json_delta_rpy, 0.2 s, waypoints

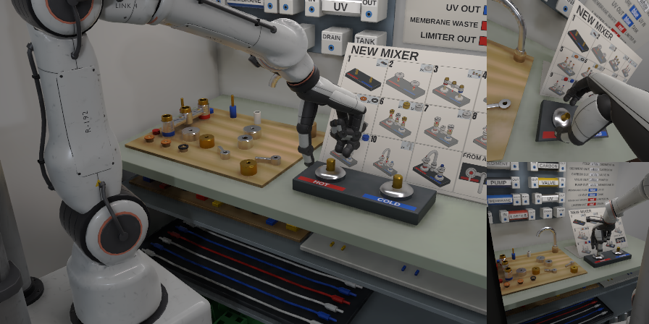R 569 -39 84, 0 1 -100, 98 -20 0, 70, tips 21 20 177, 34 112 178, 9 112 178, -14 57 89, -31 56 81. Base. Camera -274 -738 587, 59 68 -43, 74 -67 -4

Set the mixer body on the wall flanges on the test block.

{"arm": {"position": {"x": -0.8, "y": 33.2, "z": 13.5}, "rotation": {"roll": 0.0, "pitch": 0.0, "yaw": 9.0}, "grip": 0.36, "thumb": {"thumb_x": 0.0, "thumb_y": 12.0, "thumb_z": 0.0}, "index": {"index_x": 0.0, "index_y": -12.0, "index_z": 0.0}, "middle": {"middle_x": 0.0, "middle_y": -11.0, "middle_z": 0.0}, "ring": {"ring_x": -0.1, "ring_y": -0.2, "ring_z": 4.5}, "little": {"little_x": 0.7, "little_y": -0.1, "little_z": 3.6}}}
